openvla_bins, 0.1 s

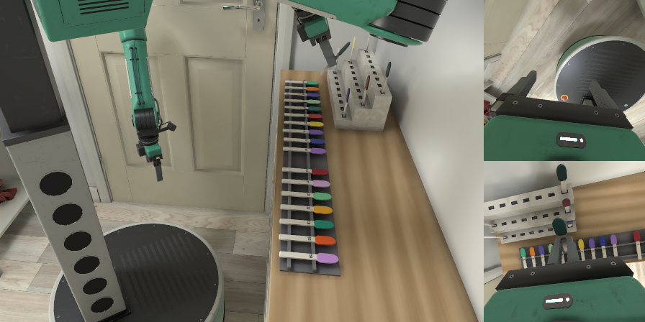R 223 -253 961, 47 72 52, -10 62 -78, 11. L -317 26 1393, -1 79 62, 47 55 -69, 110. Camera 1412, 1 -78 -62

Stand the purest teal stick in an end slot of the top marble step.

144 124 129 126 137 117 14 128 128 128 128 128 128 255
